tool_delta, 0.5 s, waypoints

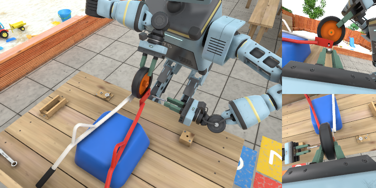R 19 527 672, -29 82 -50, -86 0 51, 32. L 116 624 586, -87 -7 49, 49 -1 87, 20. Base. Camera 758, 0 70 71, 100 0 0

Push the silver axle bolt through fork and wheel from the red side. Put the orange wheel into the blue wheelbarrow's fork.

R490500513500500500496 L500500500500500500496 B500500500
